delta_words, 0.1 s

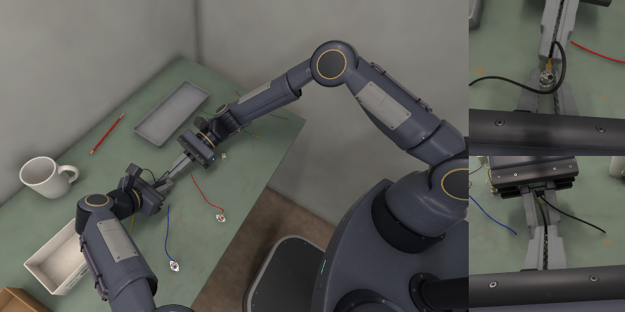R -117 655 320, -68 27 -68, -71 0 71, 2. L -135 680 300, 46 63 62, 80 0 -60, 15. Camera 1548, 7 86 50, 100 -8 0

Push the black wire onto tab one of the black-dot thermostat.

R right 1 down 5 tipaway 0 close 2 L right 0 tipaway 0 close 15
